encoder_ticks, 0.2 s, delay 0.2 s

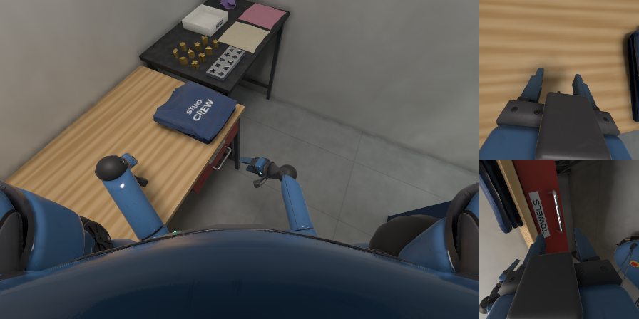R joints -6 -9 94 53 -55 16, 474 -29 773, 46 70 -55, -25 -49 -84, 58. L joints 32 -9 130 -6 -86 15, 401 446 908, 42 39 -82, 73 -68 5, 59. Torso joints 662. Base. Head 0 63. Camera 93 0 1567, 46 0 -89, 0 -100 0
1981,1948,3112,2648,1422,2229,58,2416,1940,3528,1979,1067,2213,59,662,0,0,2048,2049,2764

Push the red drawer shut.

2004,1931,3146,2647,1394,2228,58,2416,1940,3528,1979,1067,2213,59,662,0,0,2048,2049,2764
